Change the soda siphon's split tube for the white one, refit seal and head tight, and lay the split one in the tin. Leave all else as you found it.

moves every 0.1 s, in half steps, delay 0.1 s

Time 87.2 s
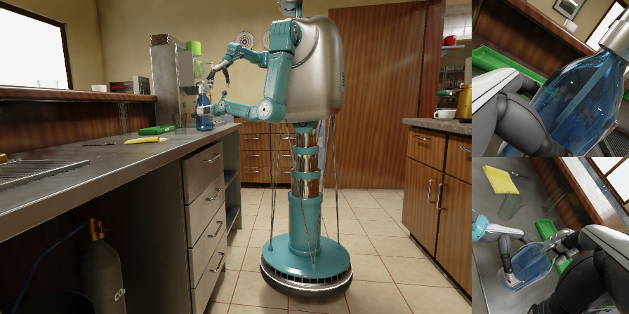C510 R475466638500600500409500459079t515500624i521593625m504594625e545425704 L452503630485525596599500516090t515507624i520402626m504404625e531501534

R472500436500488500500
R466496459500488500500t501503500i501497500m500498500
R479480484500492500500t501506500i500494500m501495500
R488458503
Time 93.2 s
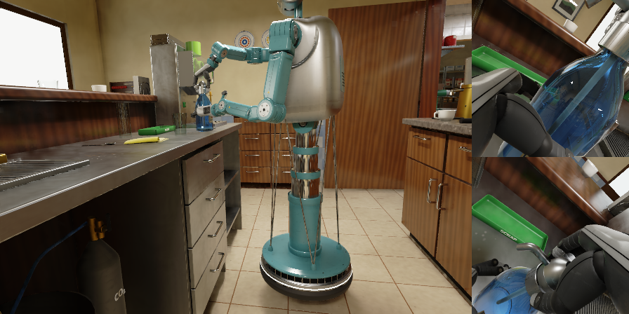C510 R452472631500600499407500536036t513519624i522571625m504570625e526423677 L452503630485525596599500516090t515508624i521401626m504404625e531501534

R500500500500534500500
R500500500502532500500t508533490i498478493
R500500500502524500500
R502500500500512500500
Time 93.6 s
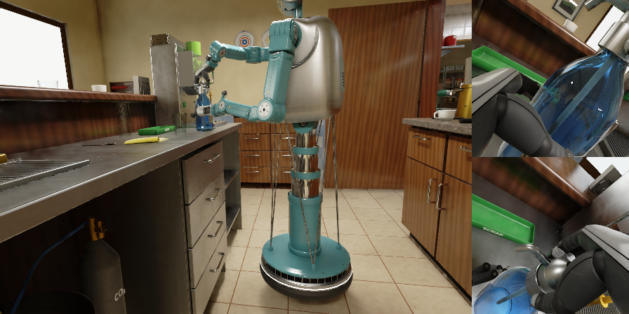C510 R452472631500600500417500556036t512520624i522571625m504570625e524423671 L452503630485525596599500516090t515508624i521401626m504404625e531501534

R502500500500508500500t510533489
R500500500500508500500
R500500500500498500500 L500500500500500500500
Rt511533489
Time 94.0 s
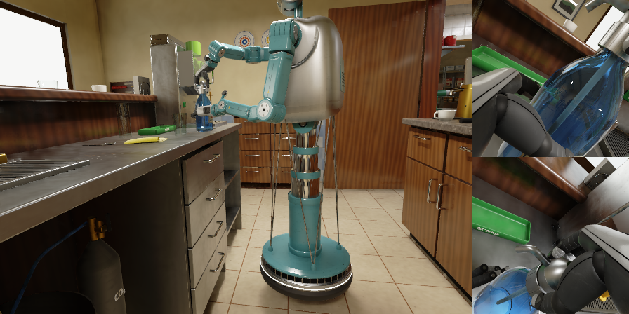C510 R451472631500600500420500560036t512520624i522571625m504570625e523423669 L452503630485525596599500515090t515508624i521401626m504404626e531501534

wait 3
Rt507521496i499486497m500493498 Lt500476503i500509502m500507501
Rt501504500i500498500m500499500 Lt500496501i500501500m500501500
Rt500499500i500501500m500501500 Lt500501500i500499500m500499500
Rt500499500i500501500m500501500 Lt500501500i500498500m500499500
Rt501499500i500502500m500502500 Lt500501500m500498500
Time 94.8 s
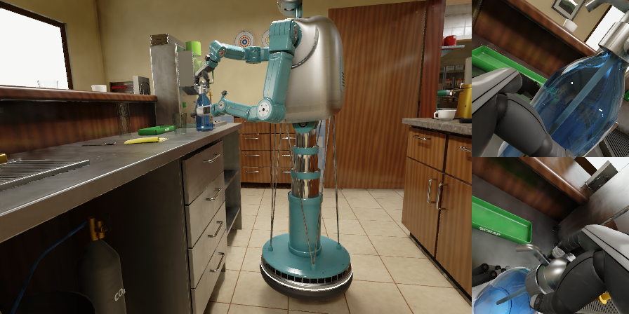C510 R451472631500600500419500558039t512518624i522572626m504571625e524423670 L451503630485525596599500515094t515510623i521400626m504403626e531501534

Rt501498500i500502500m500502500 Lm500497500
Rt502494500i500507500m500508500 Lt500502499m500496500
Rt502492500i499511500m500510500 Lt501502499
Rt502494500i499508500 Li500499500m500497500
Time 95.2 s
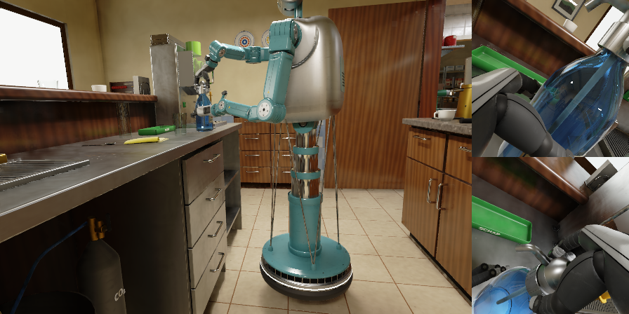C510 R452472631500600500419500558045t513515624i522576626m504575625e523423670 L452503630485525596599500515096t515512623i521399626m504399626e531501534

Rt501498500 Li500497499m500496500
Rt501500500 Lt500500501i500497499
Li500498499
Li500497499
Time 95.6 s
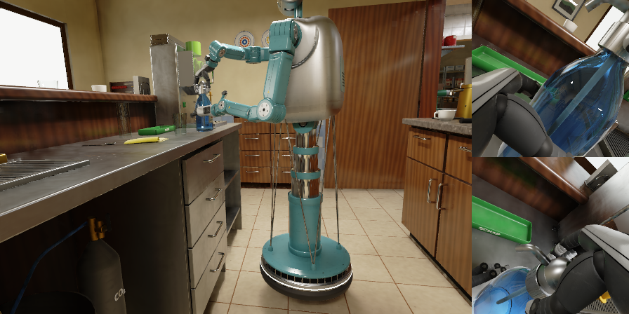C510 R452472631500600500419500558058t515510624i521583626m504583625e523423670 L452503630485525596599500516096t515514622i521398625m504395626e531501534

Li500496499
Lt500497501i500496498
Li500498499
hold
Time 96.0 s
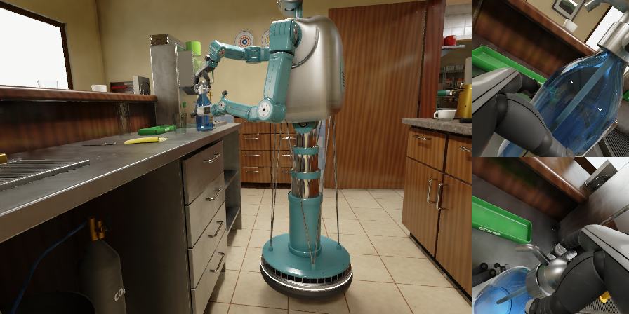C510 R452472631500600500419500558058t515510624i521583626m504583625e523423670 L452503630485525596599500515096t515514622i521395624m504394626e531501534

R500496500 Lt500497501
R500488500 L500500498t501496501
R500474500 L499498494
R500460502 L501496486t501496501
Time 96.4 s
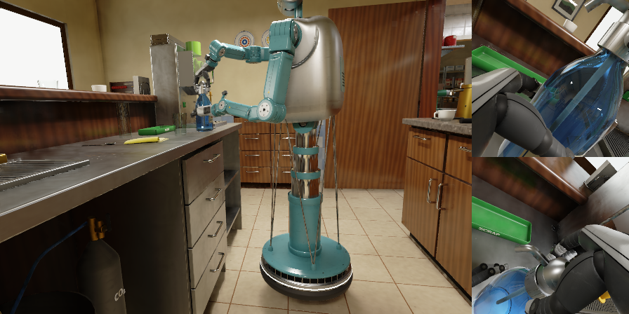C510 R452470631500600500419500558058t515510624i521583626m504583625e524421670 L452503630485525596599500515096t515513622i521394624m504394626e532501534

R501446506496500500500 L502492474
R503438512490500503500t500505500i500496500m500495500 L505490459
R506436526483498508500t500511500i500490500m500490500 L510486447t500501500
R512444543473496510500t500512500i500488500m500488500e530488574 L513482437
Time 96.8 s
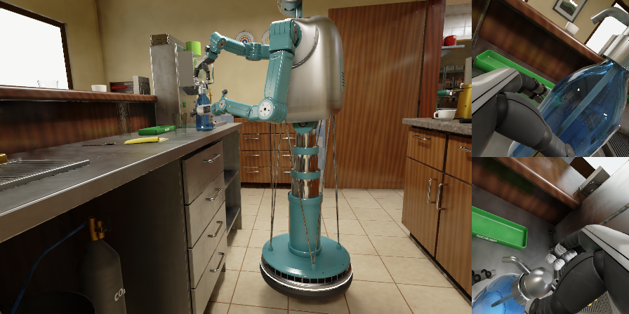C510 R452458633498600495419501558054t515512624i521581626m504581625e526417675 L453501623485525596599500516096t516510623i521394624m504394626e533500526

R517458559461496515500t500511500i500488500m500488500e549506602 L512476429
R520474573454496520500t500509500i500494500m500495500 L512468429
R523488582448496523500t500502500i500495500m500496500 L510460433t500501500
R526496588442496525500t500503500 L505448441
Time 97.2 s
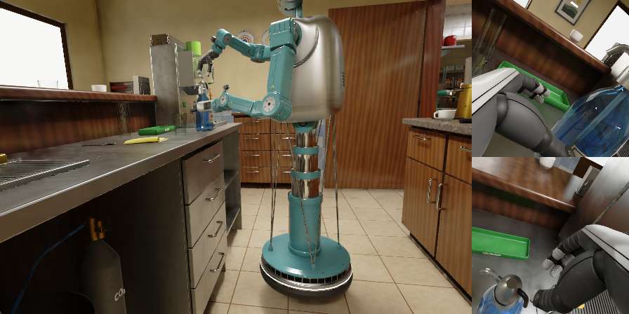C510 R455450643488595471417506555029t515524624i521569626m504568626e535419692 L455497609485525596599500516096t515512623i521394624m504394626e534496514

R526504590442498527500t500502499i500496499m500497499 L502440452
R528508592442498529500t500501500i500499500m500499500 L499434462
R528514592444498531500t500501500e616570560 L493430468e468470459
R528518592445498533500 L490432475e463470465
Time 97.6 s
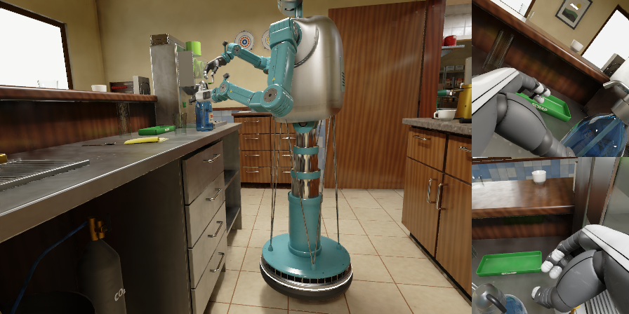C510 R460450660472570435414511549024t515527624i521565625m504566625e557435712 L456484599485525596599500516096t516512623i521394624m504394626e532491502

R528522592447498535500 L490440481e466476475
R528530590451500536500 L493452487e475482484
R523542578457500534500 L493468491e481486490
R515558563464502529500 L496480494
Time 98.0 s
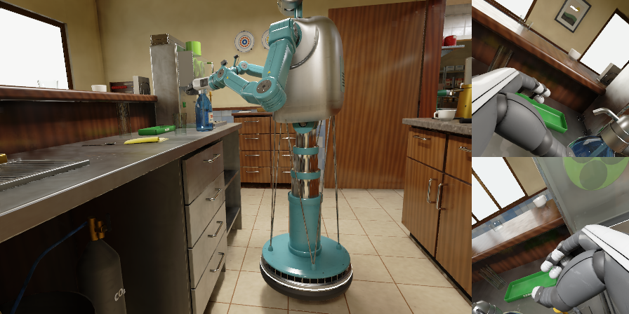C510 R466453681459528413411506544024t515527624i521566626m504566625e580454717 L454471594485525596599500515096t516512623i521394624m504394626e524484496

R508574544472500522500
R504586522479500516500
R498596502489500509500
R495594488494500504500 L500500500
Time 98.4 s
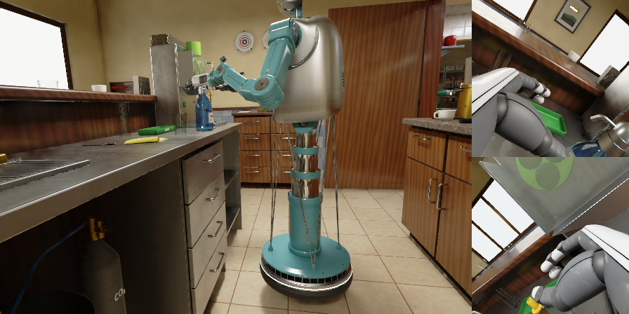C510 R468466689456507411410501544024t515527624i521566626m504566625e582469709 L453469593485525596599500515096t516512623i521394624m504394626e524484495

R493584485
R493566487
R495546490
R497528494
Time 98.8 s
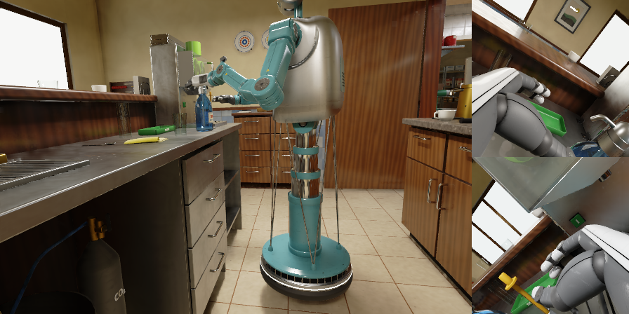C510 R467484687456504410410500544024t515527624i521566626m504566625e579480700 L453469593485525596599500515096t516512623i521394624m504394626e524484496

hold
R500504498
hold
hold
R496500494i500498500m500499500
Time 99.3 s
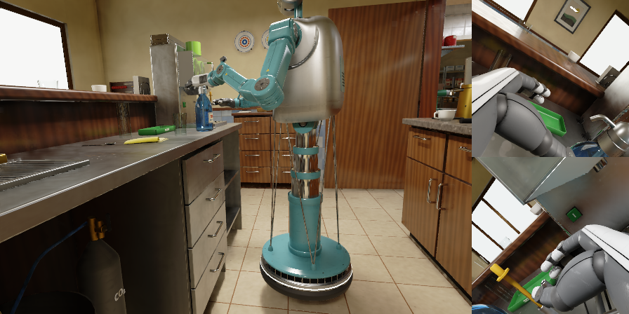C510 R467487686456504410410500544024t515527624i521566626m504566625e578481698 L453469593485525596599500515096t516512623i521394624m504394626e524484496

R491500485t500504499i500496499m500498499
R484500473500498500500t500502500i500499500m500498500
R479500464t500502500i500498500m500499500
R476500456t500504499i500497499m500498499e483502489
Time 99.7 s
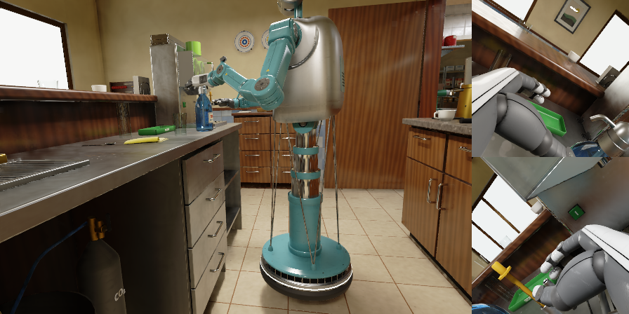C510 R465487683456504410410500544020t515529624i521563625m504565625e577481697 L453469593485525596599500515096t516512623i521394624m504394626e524484496

R476502454t500500501i500501500m500499500e483502489
R481502460i500502500
R485502469t500498501m500501501
R490500481
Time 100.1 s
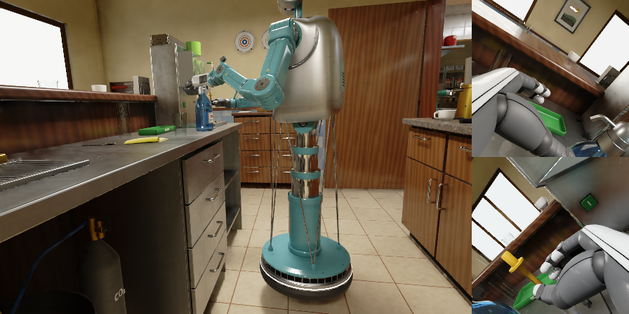C510 R460488674457504410410500543019t515530625i521564625m504564625e573482694 L453469593485525596599500515096t516512623i521394624m504394626e524484496

R495500488
R498500496
hold
Rt500504500i500498500m500497500
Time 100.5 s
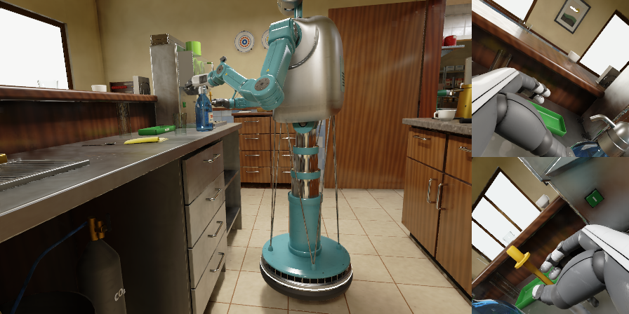C510 R458488671457504410410500543020t515529625i521564625m504564626e572482693 L453469593485525596599500515096t516512623i521394624m504394626e524484496

Rt500506500i500495500m500494500
Rt500506500
Rt500506500i500495500m500494500
Rt500505500i500495500m500494500
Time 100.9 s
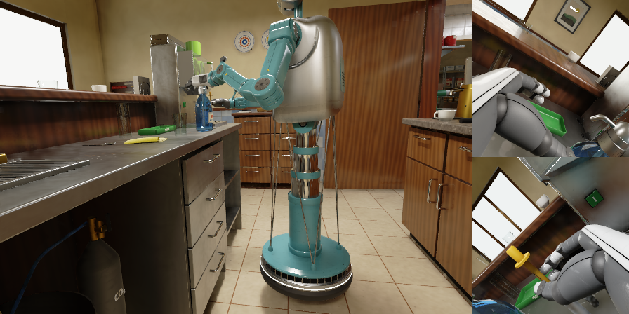C510 R458488671457504410410500543008t515536625i521559625m504558626e572482693 L453469593485525596599500515096t516512623i521394624m504394626e524484496

Rt500505500i500495500m500494500
Rt500501499i500495500m500499499
Rt500504499i500498500m500497499
Rt500509497i500497498m500496498
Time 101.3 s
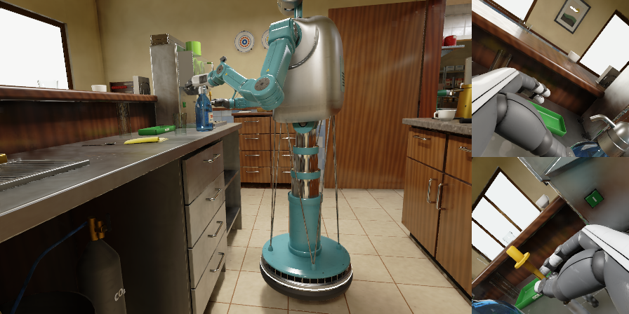C510 R458488671457504410410500543005t515536625i521556626m504556626e572482693 L453469593485525596599500515096t516512623i521394624m504394626e524484496

Rt501511497i500496498
hold
Rt501508498m500496498
hold
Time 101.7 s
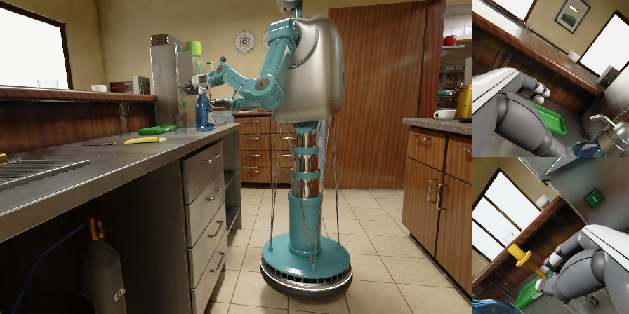C510 R458488671457504410410500543002t515539625i521556625m504556626e572482693 L453469593485525596599500515096t516512623i521394624m504394626e524484496

hold
R500490500
R500476500
R500456500
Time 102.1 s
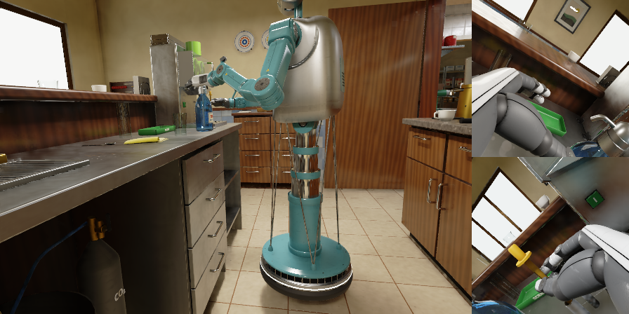C510 R458486671456504410410500544002t515538625i521555625m504555626e572482694 L453469593485525596599500515096t516512623i521394624m504394626e524484496

R500438500
R502422500
R502414500502498500500e502448550
R509414507506498497500e507432562
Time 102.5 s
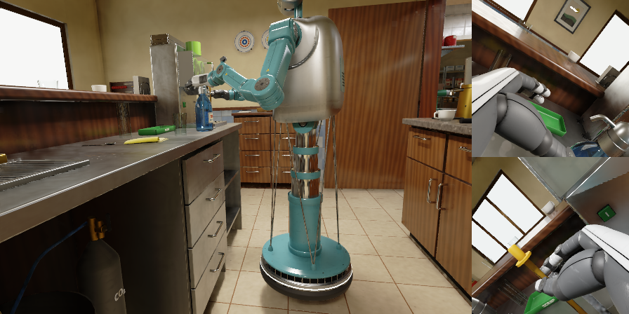C510 R459470671457505410410500543002t515538625i521555625m504555626e573474703 L453469593485525596599500515096t516512623i521394624m504394626e524484496

R520420518511500493500
R537432537523500486500
R555442554534500477500t500505498
R570456570544500470500i500497499m500499500 L500500500
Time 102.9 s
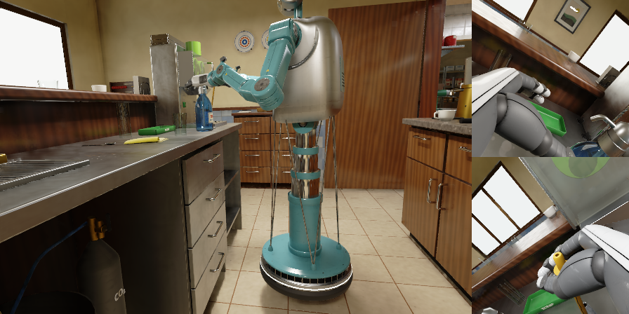C510 R464457676458519411410501543000t516543624i521554625m504552624e577459714 L453469593485525596599500515096t516512623i521394624m504394626e524484496

R579464582549502468500
R586468587553504465500
R588472587555504465500
R588474587555506467500
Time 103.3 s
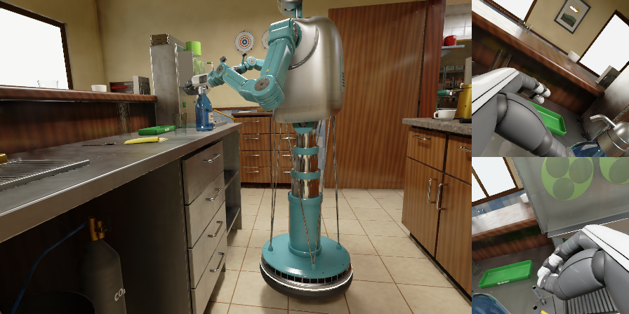C510 R484450697466563430412506548000t515543623i521553625m504551624e593435724 L453469594485525596599500515096t516512623i521394624m504394626e524484496

R588474587553508467500
R588478589552512470500
R588480589552516470500
R588484591549518468500t500501500i499499500
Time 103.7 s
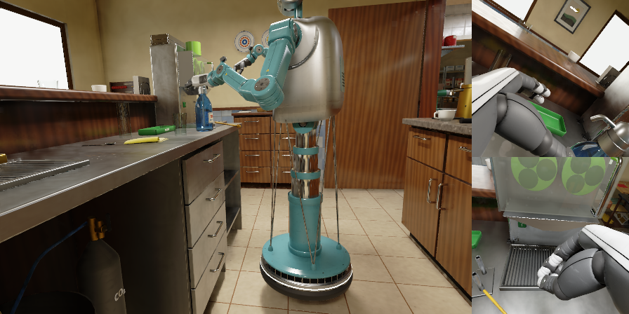C510 R501447714476588458418505557000t515543623i521553625m504551624e601428724 L453469593485525596599500515096t516512623i521394624m504394626e524484496

R584486589545520468500
R575490580540518473500
R564492567534516477500
R546496550525512482500
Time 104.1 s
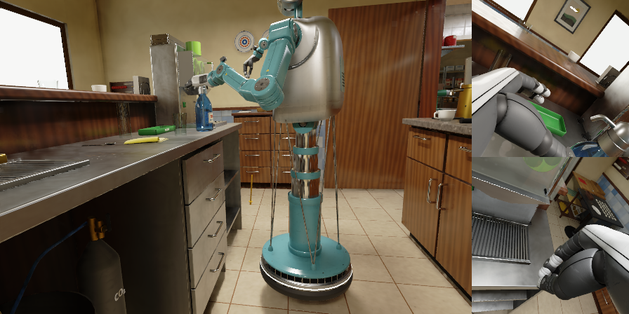C510 R519445734492599490428501570000t515542624i521554625m504551624e608425723 L453469593485525596599500515096t516512623i521394624m504394626e524484496

R529498532517508487500
R513498515
hold
R500500500
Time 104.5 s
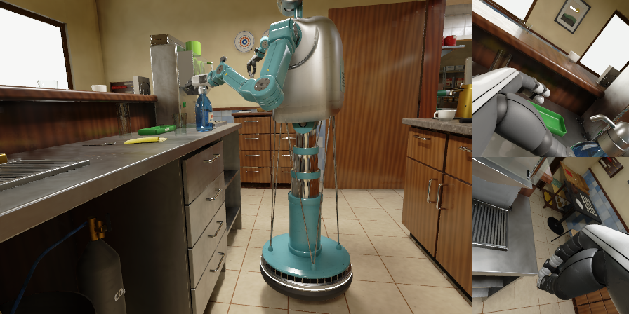C510 R525444740499600500432499573000t515542624i521554625m504551624e610424723 L453469593485525596599500515096t516512623i521394624m504394626e524484496

hold
hold
hold
hold
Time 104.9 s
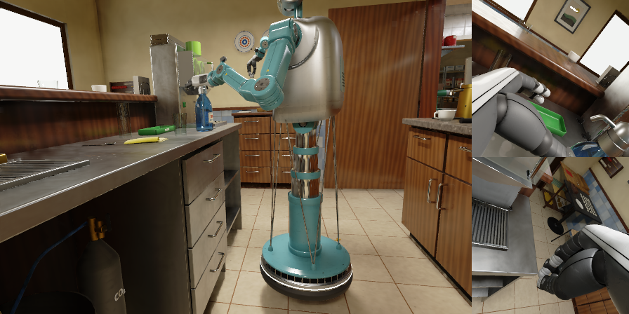C510 R525444740499600500432499573000t515542624i521554625m504551624e610424723 L453469593485525596599500515096t516512623i521394624m504394626e523484496

hold
hold
hold
hold
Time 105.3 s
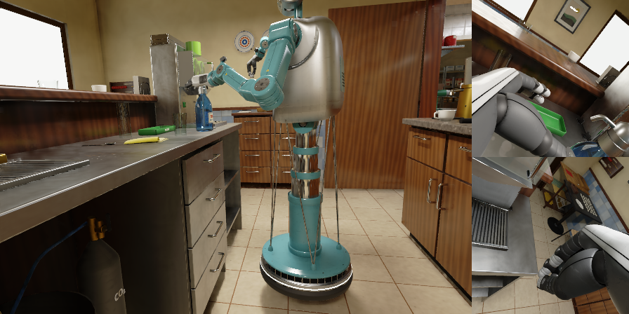C510 R525444740499600500432500573000t515542624i521554625m504551624e610424723 L453469593485525596599500515096t516512623i521394624m504394626e524484496

hold
hold
hold
hold
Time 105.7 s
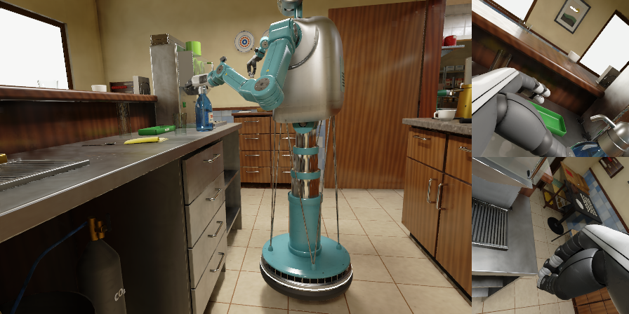C510 R525444740499600500432500573000t515542624i521554625m504551624e610424723 L453469593485525596599500515096t516512623i521394624m504394626e524484496

hold
hold
R504500496494498499500
R509500491486494495500t500499500i500501500m500503501
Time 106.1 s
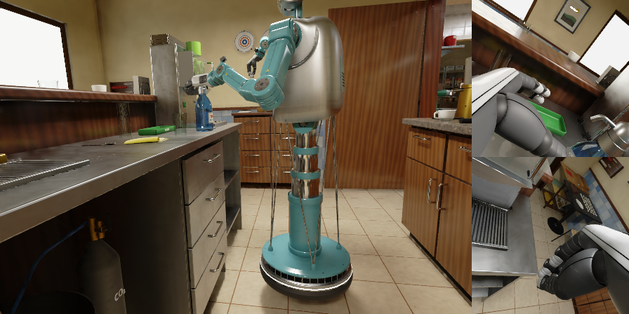C510 R525444740500600499431501573000t515542624i521554625m504551624e610424723 L453469593485525596599500515096t516512623i521394624m504394626e524484496

R517500485473490494500t500491500i501507500m500509501
R522500478465486491500t500486501i501512501m500514501e508494499
R526502476459484489500t500487500i500511500m500512500e504494502
R526502478459484491500t500492500e500498500
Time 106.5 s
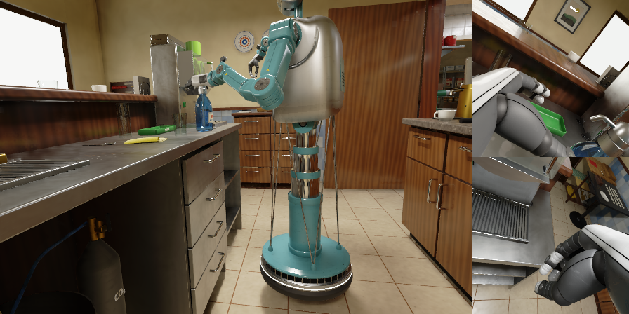C510 R530444734507597475426521563018t515531624i521564626m504564625e610423723 L453469593485525596599500515096t516512623i521394624m504394626e524484496

R521502482469486493500
R513500489480490496500i500501500
R505500494490496497500
hold
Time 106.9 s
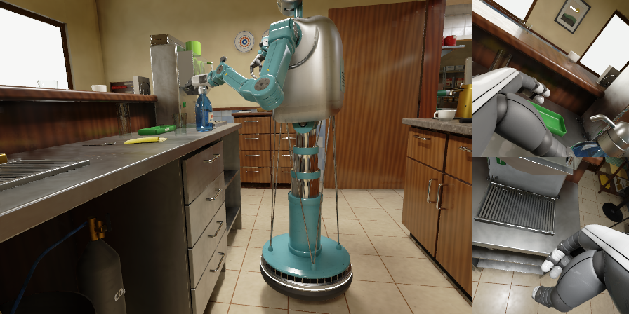C510 R533444731512591461422533553024t515527624i521566625m504567625e610424723 L453469594485525596599500515096t516512623i521394624m504394626e524484496

hold
hold
R495502492498494498500
R492504483494486497500
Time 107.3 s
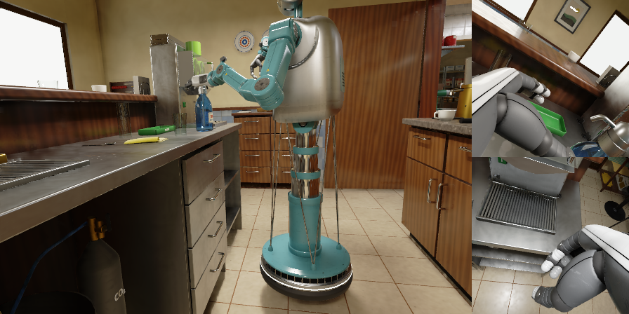C510 R533444730514591460422535552024t515527624i521566625m504567625e609424723 L453469593485525596599500515096t516512623i521394624m504394626e524484496

R485506469489476493500
R480510458487466489500
R473512446483456487500
R471514438479450486500e430498504
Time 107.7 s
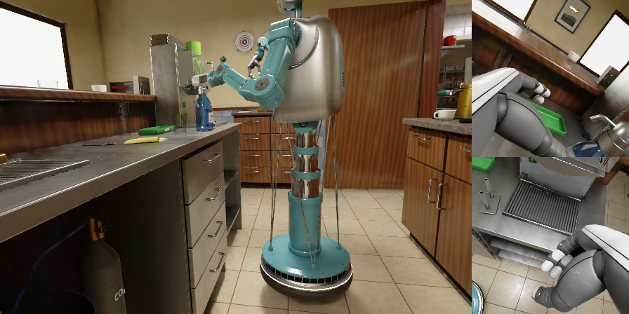C510 R530446722530585457415544528024t515527624i521566625m504567625e600425724 L453469593485525596599500516096t516512623i521394624m504394626e524484496

R470514434479446484500
R470512434479448484500
R473512438481454486500
R477512448483460487500
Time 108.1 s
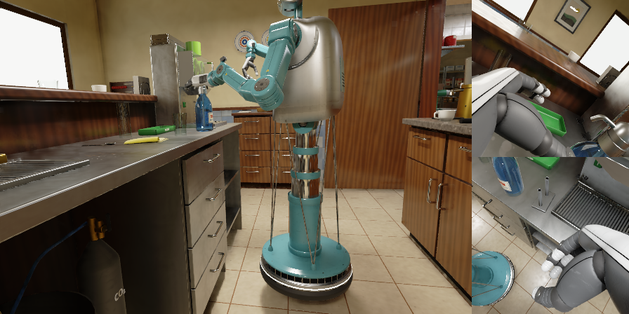C510 R525448710553575459417555493024t515527624i521566625m504567625e588425724 L453469593485525596599500516096t516512623i521394624m504394626e523484496

R485510463487470491500e457494492
R490506477492482495500
R495500488498492498500
hold
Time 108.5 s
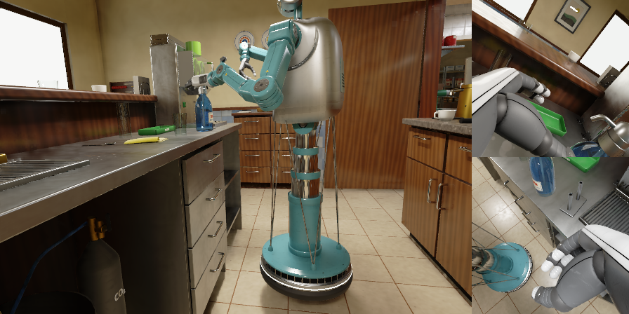C510 R522449703564568465424558472024t515527624i521566625m504567625e577425722 L453469593485525596599500515096t516512623i521394624m504394626e523485496

R500500500500500500500
hold
L498502500t500495502i500508502m500502500
L486502497494502499500t500489502i500513502m500508500
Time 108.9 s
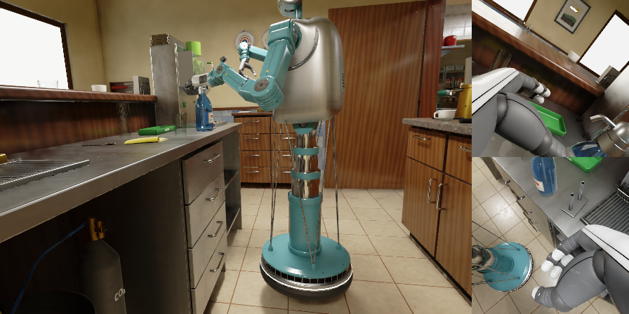C510 R522449703565568466424558472024t515527624i521566625m504567625e577425722 L453469593485525596599500515096t516512623i521394624m504394626e523485496

L469504493486506499500t500486501i500515501m500511499
L445510489474510500500i500511500m500511500
L422516485464514499500t500493500i500510500m500512500
L402520480453518496500i500511500m500512500
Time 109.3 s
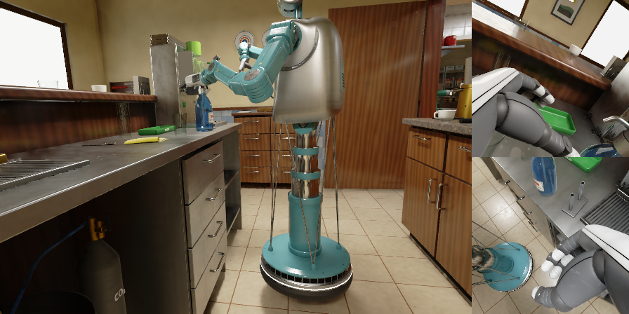C510 R522449702564568466424558472024t515527624i521566625m504567625e577425722 L445471592490538592600501510073t516497627i521412626m504407625e514478492

L390524477450518496500t499498498i500511500m500512500
L386534482452518498500t500492499i500511500m500512500
L391548493456516498500t500490500i500512500m500512500
L396562507462514499500t500489500i500506500m500512500
